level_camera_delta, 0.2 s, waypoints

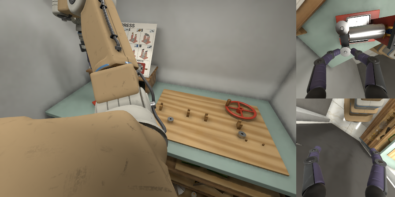R 350 180 -248, 0 100 0, -17 0 99, 126, tips 0 -74 146, 0 74 147. L -262 272 599, 0 100 0, 63 0 -77, 24, tips 0 20 146, 0 -20 147. Base. Head 80 36. Camera 478, 0 59 81, 100 0 0

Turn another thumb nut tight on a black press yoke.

R500500500500500500500 L500500500500440500510t500505500i500495500 B500500500
